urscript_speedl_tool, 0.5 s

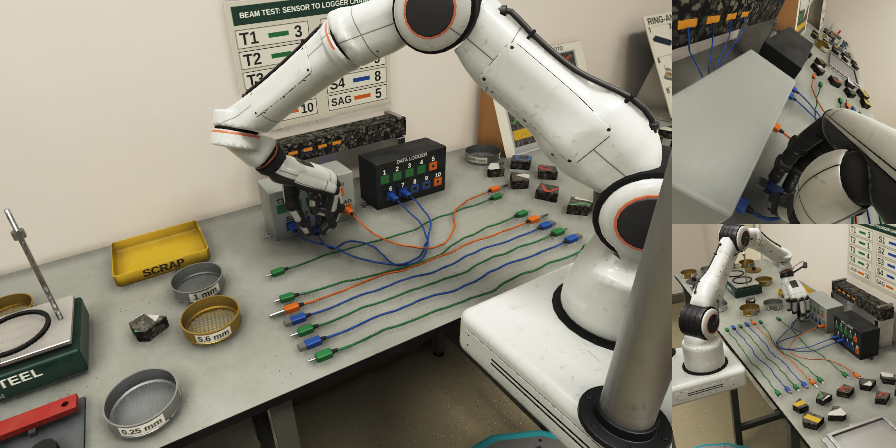R -90 491 877, -1 100 4, 91 0 40, 8, tips 21 51 176, 34 81 178, 8 81 178, -14 61 80, -31 59 72. Base. Camera 539, -4 49 87, 100 9 0

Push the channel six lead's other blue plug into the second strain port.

speedl(in_tool([0.042, -0.001, 0.001, 0.01, 0.01, -0.02]), a=5)
rq_move(255)
set_thumb([0.000, -0.006, 0.004])
set_index([0.000, 0.003, 0.002])
set_middle([0.001, 0.002, 0.002])
set_ring([0.000, 0.000, 0.000])
set_little([0.000, 0.000, 0.000])
set_base([0.000, 0.000, 0.000])
